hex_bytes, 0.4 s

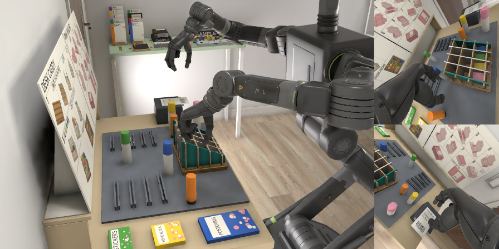R -36 436 1429, 0 100 0, -90 0 -44, 40, tips 15 19 124, 24 74 126, 6 74 125, -10 40 66, -22 39 60. L 19 516 969, -4 100 -2, 83 2 -56, 40, tips 15 -19 124, 24 -74 125, 6 -75 125, -10 -40 66, -21 -39 60. Base. Camera 676, -1 44 90, 100 2 0

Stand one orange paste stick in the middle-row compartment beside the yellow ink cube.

8058007FE8008008009328008008008008008008008008008008008008008008004369838577C185B55B92D800800800800800800800800800800800800800800800800800800
